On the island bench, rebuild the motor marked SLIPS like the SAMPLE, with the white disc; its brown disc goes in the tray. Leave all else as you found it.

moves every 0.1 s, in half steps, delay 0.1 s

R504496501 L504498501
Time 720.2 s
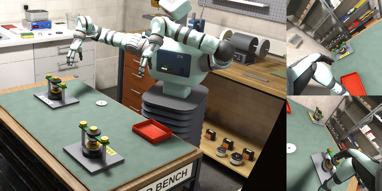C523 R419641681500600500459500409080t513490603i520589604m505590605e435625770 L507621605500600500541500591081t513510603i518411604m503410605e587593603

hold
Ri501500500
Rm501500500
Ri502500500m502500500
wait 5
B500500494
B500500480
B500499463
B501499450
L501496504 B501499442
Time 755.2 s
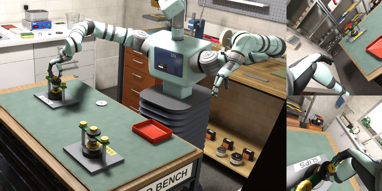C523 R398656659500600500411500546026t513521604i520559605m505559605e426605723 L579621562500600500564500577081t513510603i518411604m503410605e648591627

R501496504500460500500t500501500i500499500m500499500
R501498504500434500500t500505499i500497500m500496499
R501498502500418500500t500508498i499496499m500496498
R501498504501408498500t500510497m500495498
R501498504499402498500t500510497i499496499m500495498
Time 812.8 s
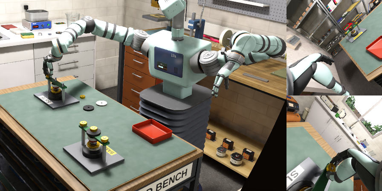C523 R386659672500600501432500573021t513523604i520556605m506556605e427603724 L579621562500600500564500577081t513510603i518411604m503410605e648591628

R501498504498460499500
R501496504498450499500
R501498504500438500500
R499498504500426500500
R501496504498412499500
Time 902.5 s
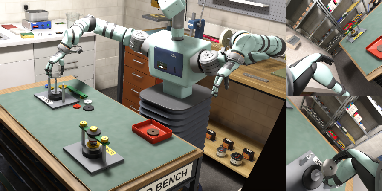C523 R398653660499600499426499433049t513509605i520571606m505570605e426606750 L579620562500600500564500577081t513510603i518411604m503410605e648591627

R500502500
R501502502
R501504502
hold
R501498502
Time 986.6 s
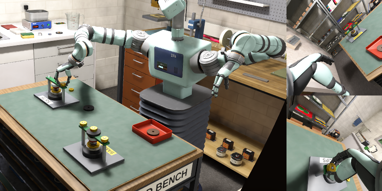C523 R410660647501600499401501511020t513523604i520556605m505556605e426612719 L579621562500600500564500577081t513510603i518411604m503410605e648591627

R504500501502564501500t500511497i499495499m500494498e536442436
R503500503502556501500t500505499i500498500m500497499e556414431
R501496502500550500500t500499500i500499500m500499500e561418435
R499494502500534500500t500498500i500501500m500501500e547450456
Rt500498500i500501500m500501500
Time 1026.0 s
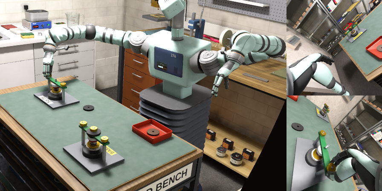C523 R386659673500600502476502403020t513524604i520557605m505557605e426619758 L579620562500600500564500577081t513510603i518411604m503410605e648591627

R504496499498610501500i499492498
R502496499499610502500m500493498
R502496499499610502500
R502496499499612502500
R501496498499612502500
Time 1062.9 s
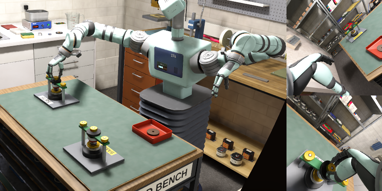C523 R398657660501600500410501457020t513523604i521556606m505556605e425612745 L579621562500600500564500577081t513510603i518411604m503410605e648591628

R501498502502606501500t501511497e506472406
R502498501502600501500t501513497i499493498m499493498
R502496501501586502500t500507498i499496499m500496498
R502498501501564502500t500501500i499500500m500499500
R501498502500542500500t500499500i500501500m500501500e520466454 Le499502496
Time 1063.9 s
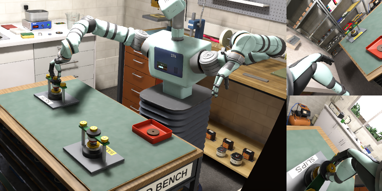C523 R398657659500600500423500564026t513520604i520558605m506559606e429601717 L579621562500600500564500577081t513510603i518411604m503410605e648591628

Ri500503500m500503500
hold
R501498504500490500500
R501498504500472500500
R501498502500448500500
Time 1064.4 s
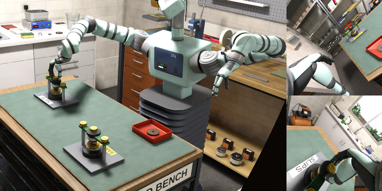C523 R398657659500600500421500562035t513516604i520563605m506563606e429601718 L579621562500600500564500577081t513510603i518411604m503410605e648591628

R499498504500426500500
R499498504498410499500
R501498504498398499500
R500496506500392500500
R501496504500392500500
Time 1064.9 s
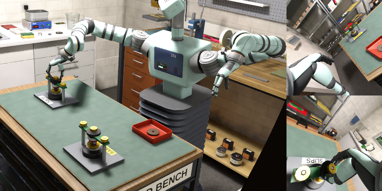C523 R398657660500600500400500493035t513516604i520563605m506563606e425607737 L579620562500600500564500577081t513510603i518411604m503410605e648591628

R499498502499390498500
R499498504499390498500
R499496504498392499500
R498496501498392499500
R498498501499392498500
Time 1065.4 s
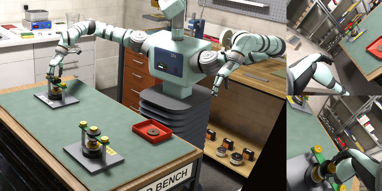C523 R398657660499600502465501406035t513516604i520563605m506563606e426613752 L579620562500600500564500577081t513510603i518411604m503410605e648591627

R498498499499392498500e488530450
R500498500498394499500t500502500i499499500m500498499
R502496501498400499500t500507499i499496499m500496499
R502496501500416500500t500505500i500495500m500495500
R502496501500438500500i500495500m500496500e502522425
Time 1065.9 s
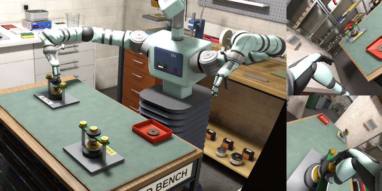C523 R398657660500600500551500414031t513518604i520562605m506562605e423620739 L579620562500600500564500577081t513510603i518411604m503410605e648591627

Rt500502500i500501500m500496500e502524459
R503500503502512501500t500502501m500501500
R503498505502548501500t500499500i500499500m500499500
R500498506500574500500t500505499i500495499m500497499
R501498504499592502500t501510497i500492499m499494498
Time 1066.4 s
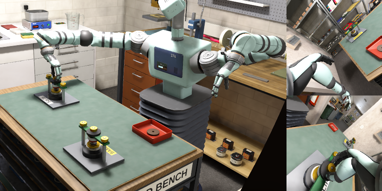C523 R398657660500600500560500420025t513521605i520560605m506559605e423623735 L579621562500600500564500577081t513510603i518411604m503410605e648591628

R501496502499604502500t501513496i499492498m499492497
R501496502498608499500t501511497
R504496501498610499500t501511497i499492498m500493498
R504496501498610501500
R502496501498610501500
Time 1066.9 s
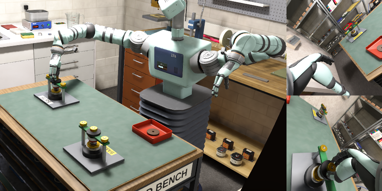C523 R398657660500600501469501405020t513524604i520557605m505556604e425616752 L579620562500600500564500577081t513510603i518411604m503410605e648591627

R502496501500610500500
R502496501499610502500
R502496501499610502500
R500496500499610502500
R500496500501606502500e507468402
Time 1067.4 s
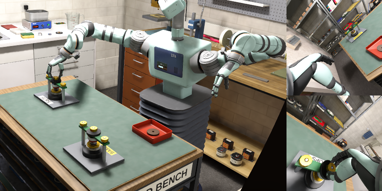C523 R398657660501600500402501479020t513524604i521557605m505556605e424612741 L579621562500600500564500577081t513510603i518411604m503410605e648591627

R500496500502598501500
R500496500502582501500t501506498i499497499m500498499
R500496500502562501500t501500500i500501500m500499500e519466437
R499496502502540501500t501499500m500501500e520464456 Le500496500
R501496504499518502500t501499500i500502500m500501500
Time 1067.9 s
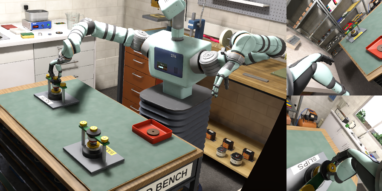C523 R398657659501600500418501558021t512522604i520557605m505556605e428603720 L579621562500600500564500577081t513510603i518411604m503410605e648591628

R501496502t501498500i500502500m500502500
Rt501498500i500503500m500503500
Rt501496500i500503500m500504500
hold
Ri500502500m500503500
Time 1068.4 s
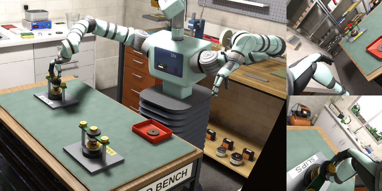C523 R398657659500600500423500564028t513519604i520560605m505560605e429601717 L579621562500600500564500577081t513510603i518411604m503410605e648590628

R501498502500490500500t500498500
R501498502500472500500
R501498504501450498500i500501500
R498498506500428500500
R499498504500412500500
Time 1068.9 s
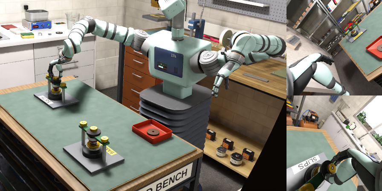C523 R398657659500600500411500546033t513516604i520562605m505563605e427602723 L579621562500600500564500577081t513510603i518411604m503410605e648590628

R501498504500404500500
R501496504499400498500
R501496504499398498500
R499498504498398499500
R499498502498396499500
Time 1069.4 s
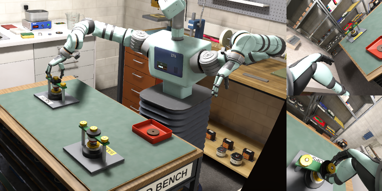C523 R398657660500600501409501459034t513516604i520563605m505563605e425609744 L579620562500600500564500577081t513510603i518411604m503410605e648590628

R499498502499396498500
R499496504499398498500
R498496501498398499500
R498498499498398499500
R500498500499398498500
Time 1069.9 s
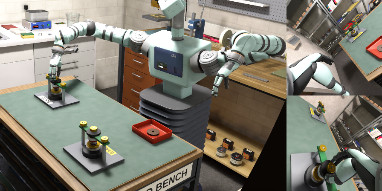C523 R398657660500600501484501401034t513516604i520563605m505563605e425614751 L579620562500600500564500577081t513510603i518411604m503410605e648590628

R500498500499398498500e490526424
R502498501498402499500
R502494501499408502500t500505500i499498500m500498500e501526400
R502494501501424502500t500502500e507526402
R502498501502444501500t500504500i500496500m500496500
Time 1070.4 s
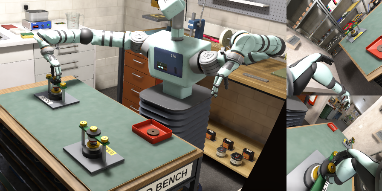C523 R397657660500600499570499429033t513517604i520562605m505562605e423622731 L579620562500600500564500577081t513510603i518411604m503410605e648590628

R503500503502478501500t500503500m500496500e505514457
R503498503502516501500i500497500m500496500
R501498504502550501500i500497500m500496500
R500496506502576501500t500503500i500497500
R503496505499594502500t500500501i500501500m500499500
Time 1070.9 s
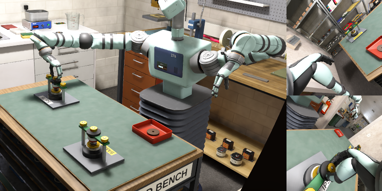C523 R398657660501600501569500428024t513521604i520558605m505557605e423626733 L579621562500600500564500577081t513510603i518411604m503410605e648590628

R501498504499604502500t501505499i499498500m500497499
R501498502500608500500t501510497i499496499m500494497
R501498502498610499500t501513496i499494499m500492497
R501498502498610501500t501513496i499493498m500491497
R502498501499610502500t500512497
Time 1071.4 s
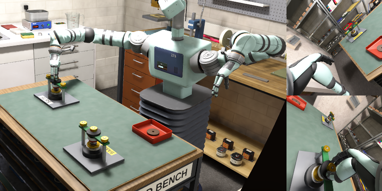C523 R398657660500600501487501401021t513524604i520557605m505557605e424622751 L579620562500600500564500577081t513510603i518411604m503410605e648590628

R502496501499610502500
R501496502498610501500
R499498502498610501500
R500496500499610502500
R500496500500608500500
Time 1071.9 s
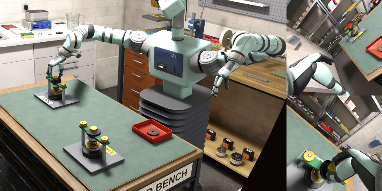C523 R398657660501600500408501461020t513523604i520556605m506556605e424616744 L579621562500600500564500577081t513510603i518411604m503410605e648590628

R499498502500608500500
R499496502501596502500
R501496502501574502500e516462434
R501498502502558501500e522444440
R501500502501554498500t501508498i500497500m500496499e539416434 Le499504496
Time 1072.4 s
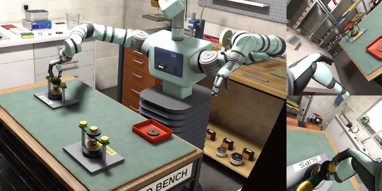C523 R398657659500600500413500549020t512523604i520556604m506556605e426608723 L579621561500600500564500577081t513510603i518411604m503410605e648590628

R501498502500550500500t500501500i500499500m500499500e551412430
R501496502499540502500t500499500i500501500m500501500e545440442
R499496504499520502500t500498500m500501500
Rt500498500i499502500m500501500
R499498504500500500500t500497500i500502500m500502500
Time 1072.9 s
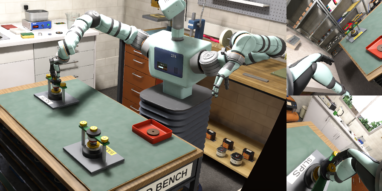C523 R398657659500600500438500579024t513522604i520558605m506558606e435591709 L579621561500600500564500577081t513510603i518411604m503410605e648591628

Rt500495500i500505500m500505499
hold
Rm500503500
R501498502500492500500t500498500
R501498504500474500500
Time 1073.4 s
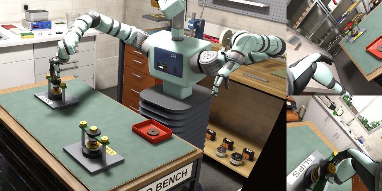C523 R398657659500600500438500579033t512517604i520563605m506563605e435591709 L579620562500600500564500577081t513510603i518411604m503410605e648591628

R501498504500450500500
R501498504500428500500
R500498506498412499500
R500498506499400498500
R501498504499394498500e482522595
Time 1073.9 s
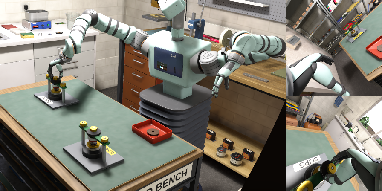C523 R398657660500600500407500536034t512516604i520563605m506563605e430593723 L579621562500600500564500577081t513510603i518411604m503410605e648591628

R501498504498392499500
R501498502498390499500
R499498504498390499500
R499498504499392498500
R499498504499396498500
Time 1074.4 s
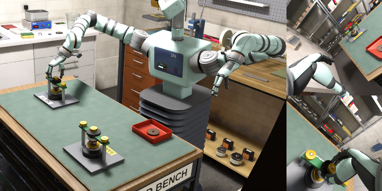C523 R398657660500600501422501438034t512516604i520563605m506563605e428600747 L579620562500600500564500577081t513510603i518411604m503410605e648591628

R498496501498396499500
R496496501498394499500
R498498499499392498500
R500498500499390498500
R500496500498392499500
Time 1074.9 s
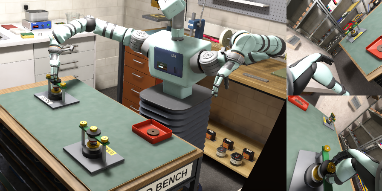C523 R398657660500600501511501401034t512516604i520563605m506563605e426608747 L579620562500600500564500577081t513510603i518411604m503410605e648591627

R502496499498400499500t501504500i500499500m499497499e490556403
R504498501500414500500t500501501i500500501m500499500e497558401
R501500502502434501500t500504500i500496500m500495500
R501498502502462501500t500504500i500496500e509540436
R503500503502504501500t500505500i500495500m500495500
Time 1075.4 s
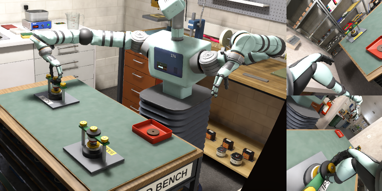C523 R397657660501600499583499444031t513518605i520562605m506561605e424620725 L579620562500600500564500577081t513510603i518411604m503410605e648591628

R501500504502542501500t500504500i500495500m500496500e494526540
R501496504502570501500t500501500i500499500m500499500
R501498504502588501500t501506499i500498500m500497499
R501498504499600502500t502511497i499495499m499494498
R501496502499608502500t502514496i499493498m499492497
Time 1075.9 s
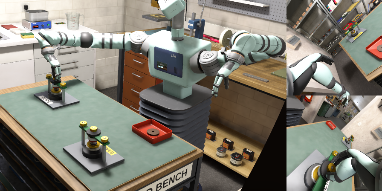C523 R398657660500600501552501415023t512522604i520558605m506558606e423627737 L579620562500600500564500577081t513510603i518411604m503410605e648591628

R503498503500610500500t501512496
R504498501498610499500t501513496i499491497m500491497
R504496501498610501500i499491498
R504496501498610501500i499492498
R502496501498610501500
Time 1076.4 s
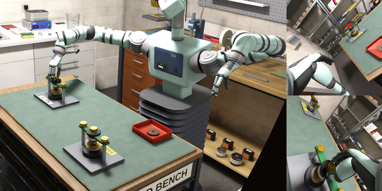C523 R398657660500600501454501411020t513524604i520557605m505556605e425618752 L579620562500600500564500577081t513510603i518411604m503410605e648591628

R502496501499610502500
R502496501500610500500
R501496498500610500500
R501496498501610502500e505464399
R500496500503600503500
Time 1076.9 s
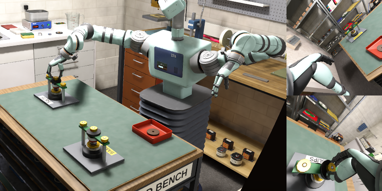C523 R398657660502600499400502495020t513523604i520556605m505555605e424615737 L579620562500600500564500577081t513510603i518411604m503410605e648591627

R500496500503580503500t501514496m500494498
R500496500501564502500e519458437
R502498501502556501500t501511497i499495499m500495498e534428435 Le499502496
R501498502502552501500t501503499i500498499m500498499e547412433
R499496502499546502500t501499500i500501500m500499500e551424434
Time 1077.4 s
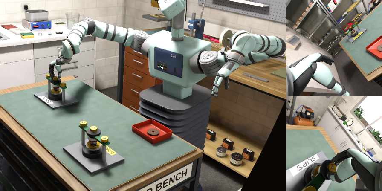C523 R398658659501600500423500563020t511524604i520557605m505556605e429601717 L579620562500600500564500577081t513510603i518411604m503410605e648591627

R498494501499528502500t500498500m500501500
Rt500498500i500502500m500501500
Rt500497500i500502500m500502500
R498496506t501495500i500505500m500505500
Rt501495500i500504500m500506499
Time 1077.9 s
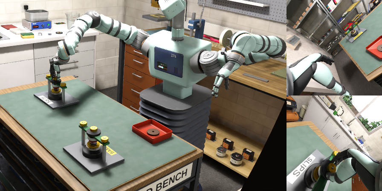C523 R398657659500600500438500579025t512521604i520559605m505558605e435591709 L579621562500600500564500577081t513510603i518411604m503410605e648591627

Rm500504500
R501496502500498500500t500498501m500501500
R501496502500482500500
R499498504500464500500
R501498504498442499500
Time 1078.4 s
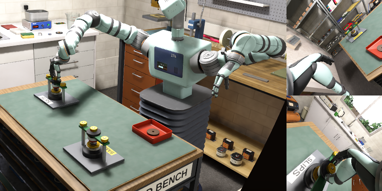C523 R398657659500600501434500575035t512516604i520563605m505563605e435591710 L579621562500600500564500577081t513510603i518411604m503410605e648591628

R501498504498424499500
R501498504500410500500
R501498504500402500500
R499496504498400499500e485520590
R499496504498400499500
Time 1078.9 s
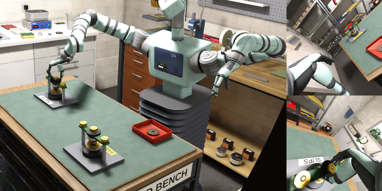C523 R398657660500600501400500510034t512516605i520563605m505563605e429595730 L579620562500600500564500577081t513510603i518411604m503410605e648591628

R501498504498400499500
R501498504501400498500
R499498504501400498500
R498498501499400498500
R498498501497400497500
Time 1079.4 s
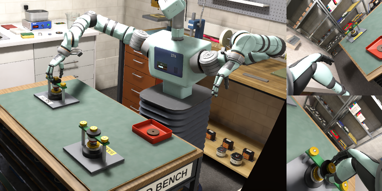C523 R398657660499600502435501424034t512516605i520563605m505563605e428600749 L579620562500600500564500577081t513510603i518411604m503410605e648591627

R498498501497400497500
R499498502499400498500
R500496500498402499500t500502500i500498500m500497500
R501496498498406499500t501505499i499499500m500499500
R502498501500414500500t501509498i499497500m500497499e487548425
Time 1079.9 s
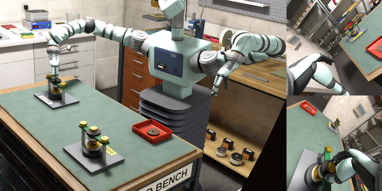C523 R398657660500600501524501403034t512516605i520563605m505563605e425609746 L579620562500600500564500577081t513510603i518411604m503410605e648591627

R502498501500432500500t500505500i500496500m500496500e493550433
R501498502500456500500m500495500
R501498502502494501500t500497501i500496501e498526485
R501496502502530501500i500496500m500501500e499524523
R503498505500558500500t500504499i500499499m500499499
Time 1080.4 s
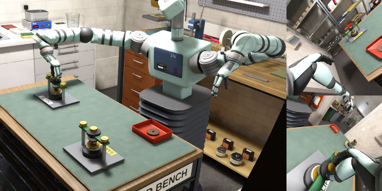C523 R398657660500600500567500426024t513522605i520559605m505558605e423619733 L579621562500600500564500577081t513510603i518411604m503410605e648591627

R501498504500576500500t501511498i499497499m500496499
R501498504500590500500t501516496i499495498m500493498
R501498502499598502500
R502498501499600502500i499492498m499491497
R500498500498600499500
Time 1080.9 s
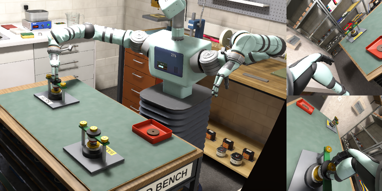C523 R398657660500600501500501400020t514525604i520558605m506558605e425616750 L579620562500600500564500577081t513510603i518411604m503410605e648591627

R500498500498600499500
R499498502498600499500t500513496i499494499m500493498
R499498502498592501500
R499496502499584502500
R499496502500572500500
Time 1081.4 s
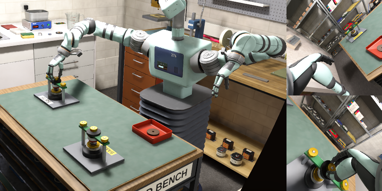C523 R398657660500600500420500440020t514524604i520557605m505557605e425610749 L579621562500600500564500577081t513510603i518411604m503410605e648591627

R499498502498562499500
R499498504499552502500e498488458
R499496504500544500500
R499498504500536500500
R499498504500528500500
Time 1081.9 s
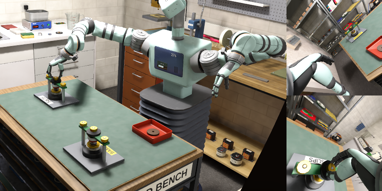C523 R398657659500600500400500492020t513524604i520556605m505557605e425607737 L579621562500600500564500577081t513510603i518411604m503410605e648590627

R499496504500516500500
hold
hold
R500498506500514500500
R500498506500528500500
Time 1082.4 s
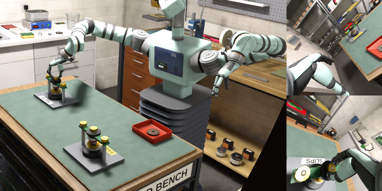C523 R398657659500600500400500505020t512524604i520556605m506557605e425606734 L579621561500600500564500577081t513510603i518411604m503410605e648590628

R499496504498534499500
R499496504498536499500
R500498506500536500500
R500498506500530500500
R500496506500518500500t505514496i499496499
